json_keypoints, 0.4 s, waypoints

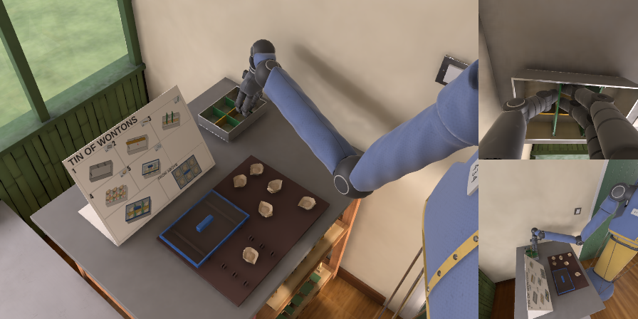R 651 -773 43, 18 -1 -98, 43 90 7, 0, tips 0 -10 176, 15 10 177, -15 9 178. Base. Camera 417 464 1171, 14 -65 -74, -98 -21 0
{"arm": {"points": [629.4, -771.4, 161.2, 646.4, -781.8, 42.5, 655.0, -763.8, 43.8], "thumb": [0.0, -9.8, 176.1], "index": [15.2, 10.4, 177.5], "middle": [-15.2, 9.3, 177.7]}, "base": [0.0, 0.0, 0.000]}

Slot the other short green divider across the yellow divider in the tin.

{"arm": {"points": [629.8, -771.7, 162.5, 646.3, -783.3, 43.7, 656.0, -762.9, 45.1], "thumb": [0.0, -13.4, 176.2], "index": [15.2, 13.5, 177.6], "middle": [-15.2, 12.2, 177.9]}}
